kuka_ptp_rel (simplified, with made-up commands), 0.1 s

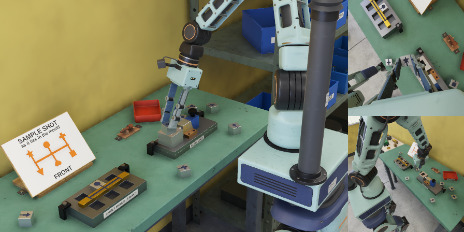R joints 57 29 51 126 -1 30 -79, 436 9 147, 13 35 -93, 93 -36 0, 33. Torso joints 399. Base. Camera -508 1223 987, 53 -70 -47, -80 -60 -3

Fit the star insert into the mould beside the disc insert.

PTP_REL {A1 -5.92, A2 -1.29, A3 -2.59, A4 0.39, A5 1.28, A6 -3.25, A7 7.35}
GRIP(22.4)
